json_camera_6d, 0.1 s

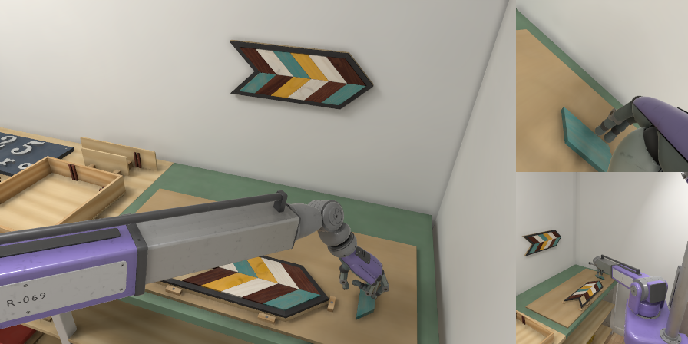R 245 277 933, -4 85 52, 96 18 -22, 51, tips 15 15 122, 24 80 123, 7 81 123, -8 31 78, -18 32 70. Base. Camera 775, 2 -85 -53
{"arm": {"position": [0.245, 0.277, 0.933], "rotation": [0.287, -0.492, 0.822, 0.957, 0.184, -0.224], "gripper": 0.051, "thumb": [0.015, 0.015, 0.122], "index": [0.024, 0.080, 0.123], "middle": [0.007, 0.081, 0.123], "ring": [-0.008, 0.031, 0.078], "little": [-0.018, 0.032, 0.070]}, "base": [0.000, 0.000, 0.000]}

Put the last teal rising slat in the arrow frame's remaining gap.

{"arm": {"position": [0.263, 0.289, 0.932], "rotation": [0.320, -0.490, 0.811, 0.947, 0.192, -0.258], "gripper": 0.051, "thumb": [0.015, 0.014, 0.122], "index": [0.024, 0.080, 0.122], "middle": [0.006, 0.081, 0.123], "ring": [-0.008, 0.031, 0.077], "little": [-0.018, 0.032, 0.070]}, "base": [0.000, 0.000, 0.000]}
